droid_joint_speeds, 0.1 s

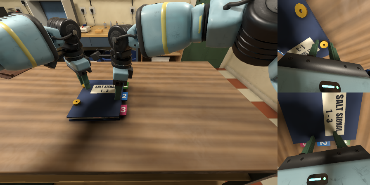R joints 152 7 -121 71 -47 65 142, 598 4 41, 2 21 -98, 100 -4 1, 60. L joints 138 14 -99 54 -78 93 165, 667 139 47, 0 1 -100, 81 59 0, 33. Torso joints 271. Base. Head -11 41. Camera 237 -16 340, 74 -14 -66, -19 -98 0

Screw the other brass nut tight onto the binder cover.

[0.00, 0.00, 0.00, 0.00, 0.00, 0.00, 0.00, 0.46, 0.00, 0.00, 0.00, -0.01, 0.00, 0.00, 0.03, 0.70, 0.000, 0.000, 0.000, 0.00, 0.00, 0.00]
